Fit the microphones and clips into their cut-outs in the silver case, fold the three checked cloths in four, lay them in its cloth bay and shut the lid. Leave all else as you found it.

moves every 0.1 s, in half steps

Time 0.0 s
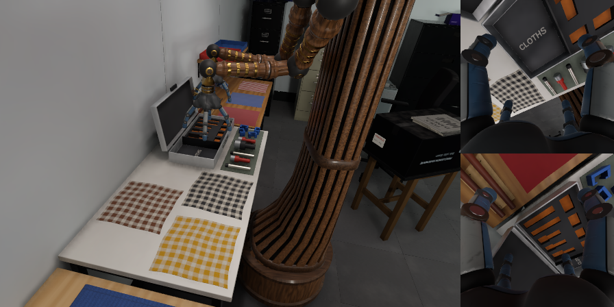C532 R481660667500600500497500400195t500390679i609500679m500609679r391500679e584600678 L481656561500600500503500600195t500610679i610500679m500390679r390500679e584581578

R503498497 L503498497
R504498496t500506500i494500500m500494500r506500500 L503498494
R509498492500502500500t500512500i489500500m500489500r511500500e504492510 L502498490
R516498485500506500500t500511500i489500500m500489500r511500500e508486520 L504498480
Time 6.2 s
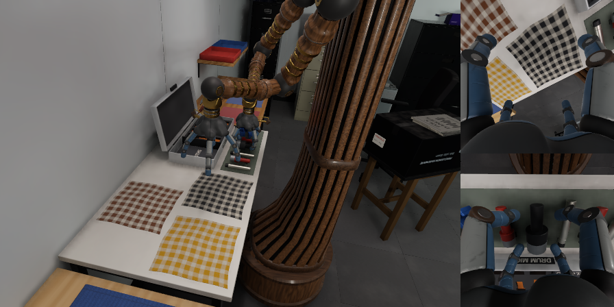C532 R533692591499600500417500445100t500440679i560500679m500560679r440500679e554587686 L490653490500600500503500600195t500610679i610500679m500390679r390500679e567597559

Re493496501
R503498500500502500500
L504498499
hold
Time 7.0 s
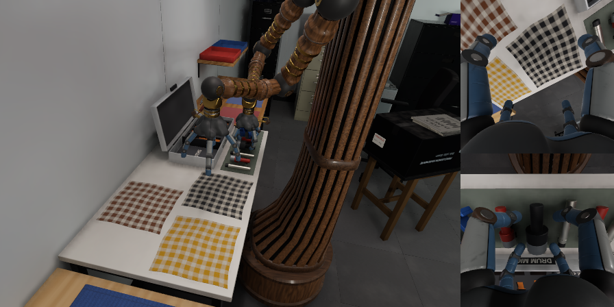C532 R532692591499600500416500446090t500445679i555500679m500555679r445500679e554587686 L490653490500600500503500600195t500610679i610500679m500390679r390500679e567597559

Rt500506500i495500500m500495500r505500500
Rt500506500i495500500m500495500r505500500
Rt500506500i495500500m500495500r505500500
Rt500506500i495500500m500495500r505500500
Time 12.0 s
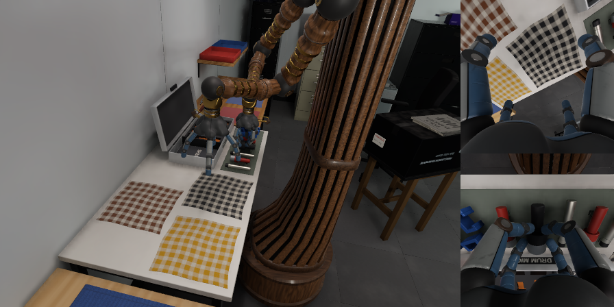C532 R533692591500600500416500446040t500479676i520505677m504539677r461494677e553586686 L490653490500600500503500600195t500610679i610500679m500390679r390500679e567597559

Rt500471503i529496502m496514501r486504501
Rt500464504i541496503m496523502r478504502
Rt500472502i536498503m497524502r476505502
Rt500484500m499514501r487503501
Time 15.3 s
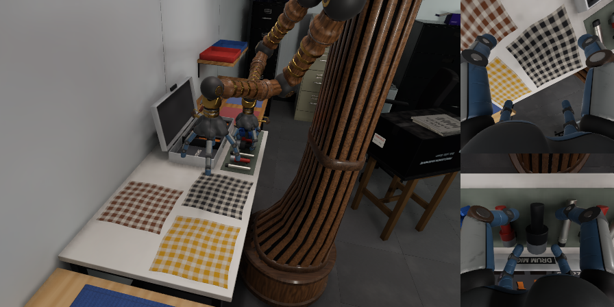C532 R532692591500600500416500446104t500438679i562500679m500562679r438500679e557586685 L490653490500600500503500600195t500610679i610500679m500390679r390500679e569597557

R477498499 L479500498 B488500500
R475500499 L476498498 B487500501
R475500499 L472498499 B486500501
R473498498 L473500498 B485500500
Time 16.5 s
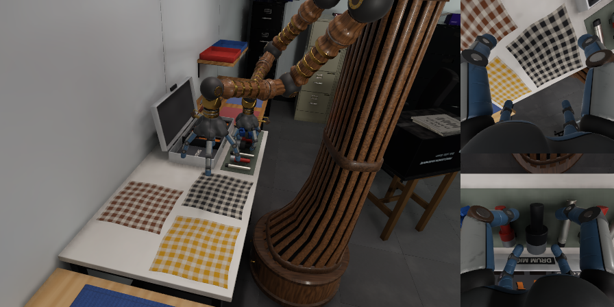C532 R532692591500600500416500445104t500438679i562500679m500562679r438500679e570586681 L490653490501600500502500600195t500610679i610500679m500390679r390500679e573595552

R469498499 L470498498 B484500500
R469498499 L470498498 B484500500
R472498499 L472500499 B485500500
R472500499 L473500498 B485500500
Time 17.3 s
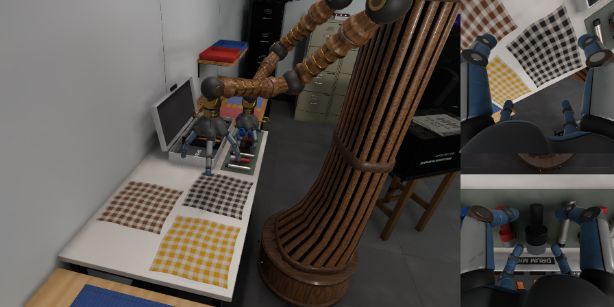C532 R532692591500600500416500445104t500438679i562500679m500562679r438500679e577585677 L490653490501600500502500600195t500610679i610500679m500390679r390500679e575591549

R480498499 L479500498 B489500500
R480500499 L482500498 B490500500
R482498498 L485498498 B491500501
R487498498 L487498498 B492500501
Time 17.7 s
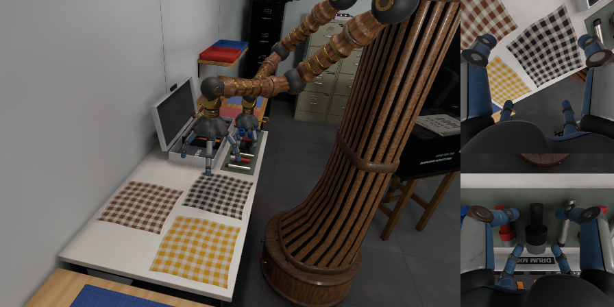C532 R532692591500600500416500445104t500438679i562500679m500562679r438500679e580585676 L490653489500600500502500600195t500610679i610500679m500390679r390500679e576590548

R489498500 L489498500 B493500500
R490498498 L492498500 B494500500
R493498498 L493498498 B495500500
R496500498 B496500500
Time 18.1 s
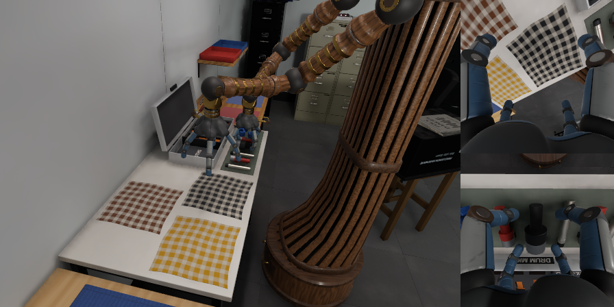C532 R532692591500600500416500445104t500438679i562500679m500562679r438500679e581585675 L490653490500600500502500600195t500610679i610500679m500390679r390500679e577589548

L499500499
R500498497
hold
hold
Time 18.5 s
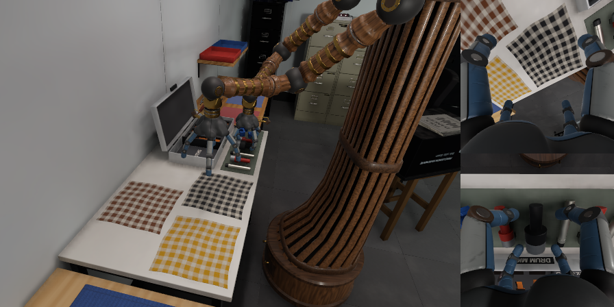C532 R532692590500600500416500445104t500438679i562500679m500562679r438500679e582585675 L490653490500600500502500600195t500610679i610500679m500390679r390500679e577588548

hold
hold
hold
R501496499e497504500 L503498497e493502498
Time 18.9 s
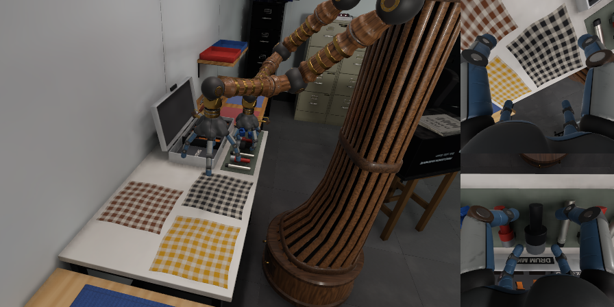C532 R532692590499600500416500445104t500438679i562500679m500562679r438500679e582585675 L491653490500600500502500600195t500610679i610500679m500390679r390500679e577589548

Re496510501 Le492508500
Re494514505 L501498499e490514501
Re493518507 Le489518502
Re494522508 Le487520504
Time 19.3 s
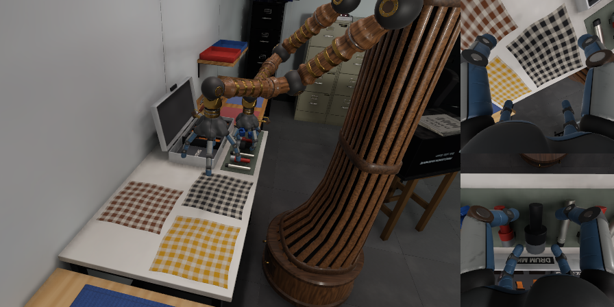C532 R532692591499600500416499445104t500438679i562500679m500562679r438500679e581588676 L490653490500600500502500600195t500610679i610500679m500390679r390500679e576592548

Re494524508 Le486522505
Re493526507 L501496499e484524504
Re491526508 Le484526504
Re491528508 Le484526504
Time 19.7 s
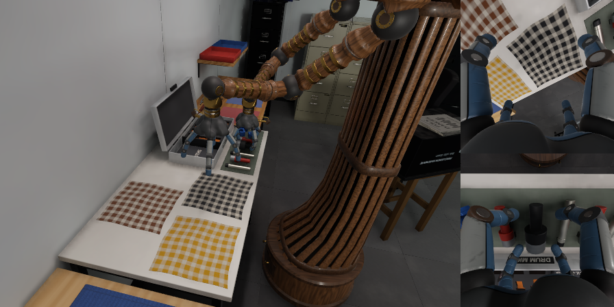C532 R532692590499600500416499445104t500438679i562500679m500562679r438500679e580593679 L490653490500600500502500600195t500610679i610500679m500390679r390500679e574598550

Re493528507 Le484526504
Re491526505 L503500497e484524504
Re491522505 Le486520502
R503500497e493520504 Le487518501
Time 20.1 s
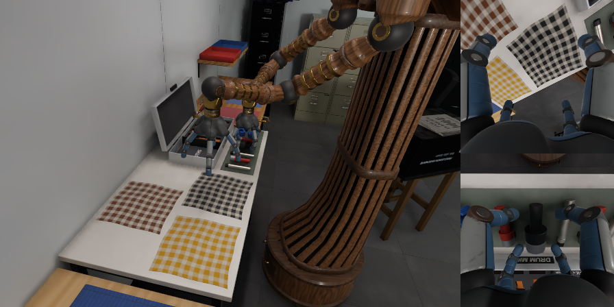C532 R532692591499600500416499445104t500438679i562500679m500562679r438500679e579599681 L490653490500600500502500600195t500610679i610500679m500390679r390500679e572603551

Re493516501 Le489514500
L501502499
R501500499e496508498 Le493504498
hold
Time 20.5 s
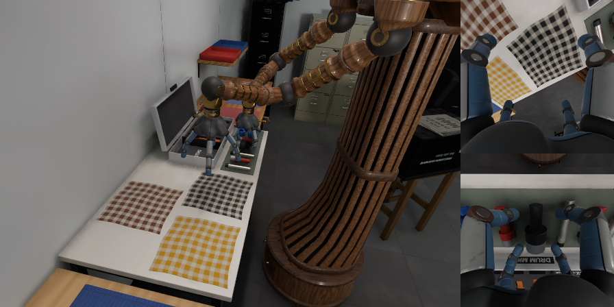C532 R532692591499600500416500445104t500438679i562500679m500562679r438500679e579601681 L490653490500600500502500600195t500610679i610500679m500390679r390500679e571606551

L503500497
hold
hold
R501508499t500503500i497500500m500497500r503500500
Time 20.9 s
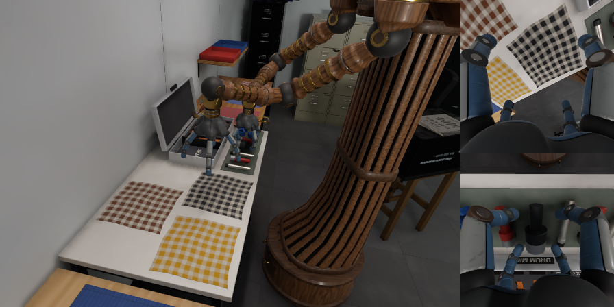C532 R532692591499600500416500445104t500438679i562500679m500562679r438500679e579602682 L490653490500600500502500600195t500610679i610500679m500390679r390500679e571606551

R501516501t500505499i493500499m500494499r506500499
R503518503t500502500i498500500m500498500r502500500
R503516503t500504499i494500499m500495499r505500499
R503508500t500500501i501500500m500501500r499500500
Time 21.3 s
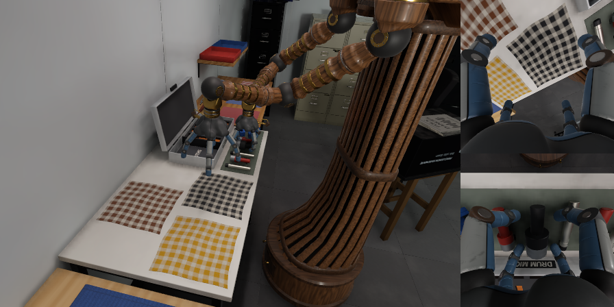C532 R532696591500600500416500445097t500442679i557500679m500558678r442500678e580603681 L490653490500600500502500600195t500610679i610500679m500390679r390500679e571606551

hold
Rm500502501r498500501
Rt500499500
Rt500504499i498500500m500498500r502500500
Rt500506499i495500500m500495500r505500500
Rr505500500
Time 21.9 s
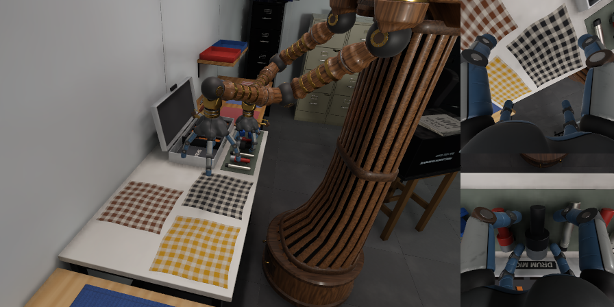C532 R532696591499600500416500445091t500446679i555500679m500556679r444500679e580603681 L490653490500600500502500600195t500610679i610500679m500390679r390500679e571606551

Rt500505500i496500500m500495500r505500500
Rt500504500i496500500m500495500r505500500
Rt500504500i496500500m500495500r505500500
Rt500504500i496500500m500495500r505500500
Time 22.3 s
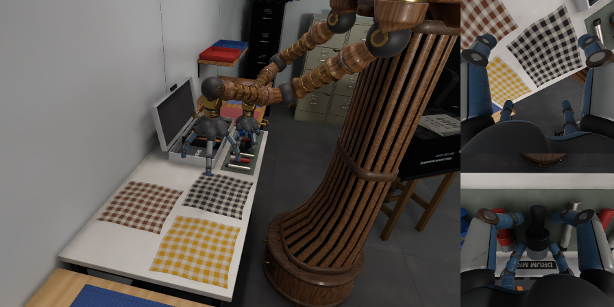C532 R532696591499600500416500445080t500451678i550500679m500551679r449500679e580603681 L490653490500600500502500600195t500610679i610500679m500390679r390500679e571606551

Rt500504500i496500500m500495500r505500500
Rt500504500i496500500m499500500r500501500
Rt500504500i496500500m499501500r499500500
Rt500504501i496500501
Rt500504501i496500501
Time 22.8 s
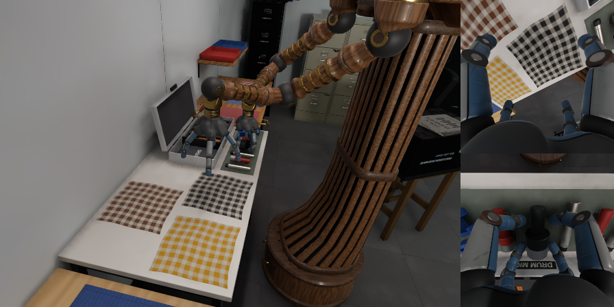C532 R532696591499600500416500445075t500457679i545500679m500551679r450500679e580603681 L490653490500600500502500600195t500610679i610500679m500390679r390500679e571606551

Rt500505500i495500500
Rt500506500i494500500
Rt500506500i494500500
Rt500505500i494500500
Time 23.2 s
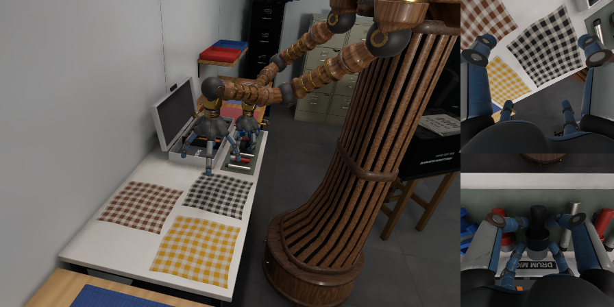C532 R532696591499600500416500445068t500463679i539500679m500551679r450500679e580603681 L490653490500600500502500600195t500610679i610500679m500390679r390500679e571606551

Rt500506500i494500500
Rt500506500i494500500
Rt500506500i494500500
Rt500506500i494500500
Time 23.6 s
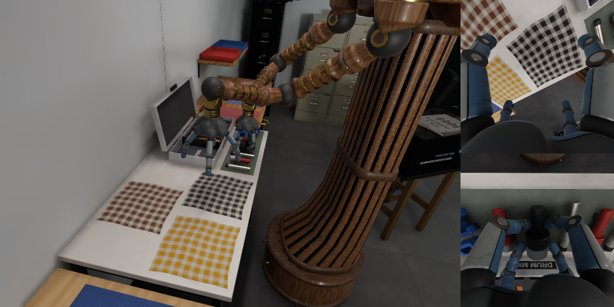C532 R532696591500600500416500445061t500470680i533500680m500551679r450500679e580603681 L490653490500600500502500600195t500610679i610500679m500390679r390500679e571606551

Rt500503498i494500497m500494498r505500498
Rt500508495i487499493m500485496r514500496
Rt500513492i480499489m500478493r521500493
Rt500514493i481498490m498480493r519502494
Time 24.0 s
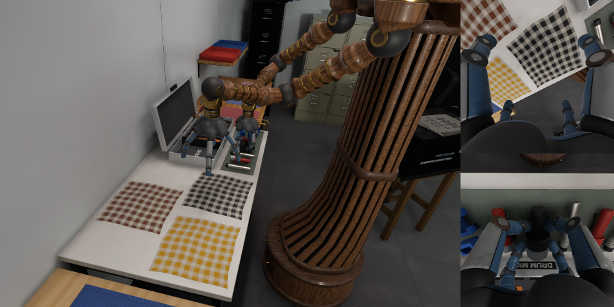C532 R532696591500600500416500445052t500473677i529503677m504545678r456496677e580603681 L490653490500600500502500600195t500610679i610500679m500390679r390500679e571606551

R501498499i482496491m496482494r516504495
Rt500511495i483493492m494484495r514506496
Ri483492492r514507496
Ri484491492m493484494
hold
Ri484490492r514509495
hold
Ri484489492m492484495r514510495
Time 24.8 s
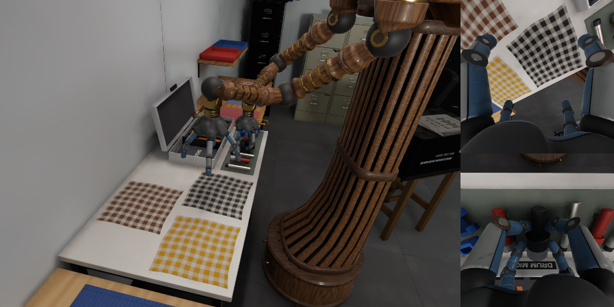C532 R532696591499600500416500445052t500473677i528503677m504545677r457497677e580603681 L490653490500600500502500600195t500610679i610500679m500390679r390500679e571606551

hold
hold
Ri484487492m490484495r514511495
hold
hold
hold
Rt501511494i484486491m489484494r514512494
hold
Rt501511494m488484494r514513494
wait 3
Rt501511495i484487492m487484495r514514495
hold
Rt501511495m486484494r515514494
Rt501511495
Rt501511495m485484494
Rt501511495
R501496499t501511495
R501488499t502511495
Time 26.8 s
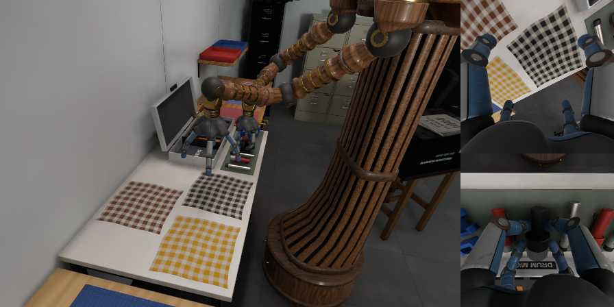C532 R532696591499600500416500445052t500473677i528503677m503545678r456497677e580603681 L490653490500600500502500600195t500610679i610500679m500390679r390500679e571606551

R501478499t502511495
R503464497t502511495
R503450497t502511495
R499438499t502511495
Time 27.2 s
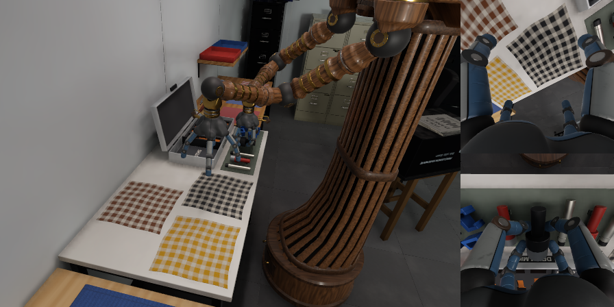C532 R532689591499600500416499445052t500473677i528503677m503545678r456497677e579601683 L490653490500600500502500600195t500610679i610500679m500390679r390500679e571606551

R494432500t502511495
R480436502t502511495
R462446506t502511495e467472500
R446466509501500499500t502511495e465474495
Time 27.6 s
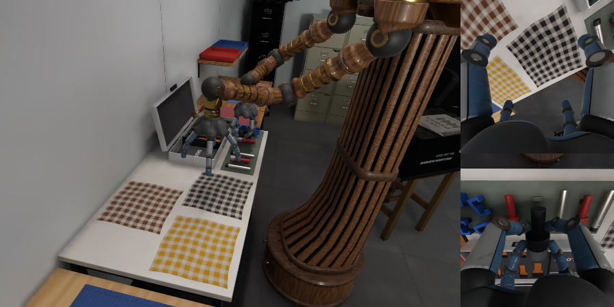C532 R528676592499600500416500445052t500473678i528503677m503545678r456497677e575596684 L490653490500600500502500600195t500610679i610500679m500390679r390500679e571606551

R437482509t502511495e468480489
R433492510t502511495e471484486
R432496512t502511495e471486486
R434496512t502511495e472486485
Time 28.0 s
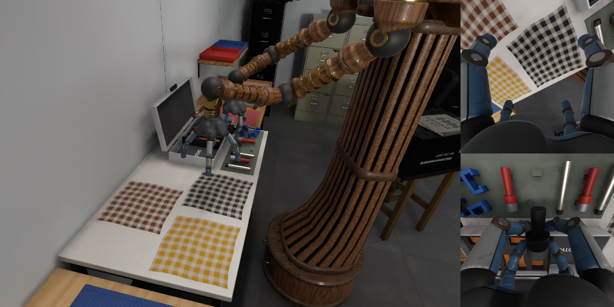C532 R512674595501600500416501445052t500473678i528503677m503545678r456497677e568592682 L490653490500600500502500600195t500610679i610500679m500390679r390500679e571606551

R434496512t502511495e471486483
R433496510499500501500t502511495e470486482
R433496510t502511495
R433496513t502511495
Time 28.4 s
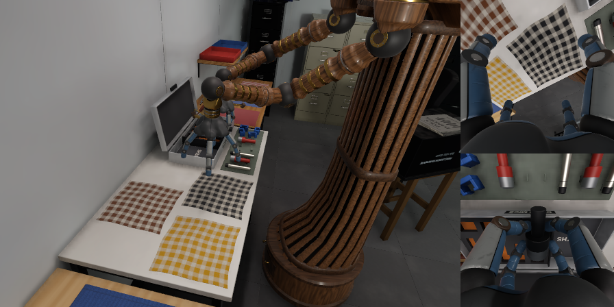C532 R497675598501600500416501445052t500473678i528503677m503545678r456497677e562589678 L490653490500600500502500600195t500610679i610500679m500390679r390500679e571606551

R434496512t502511495
R433496510t502511495
R433496510t502511495e464482470
R434496512t502511495e463480469
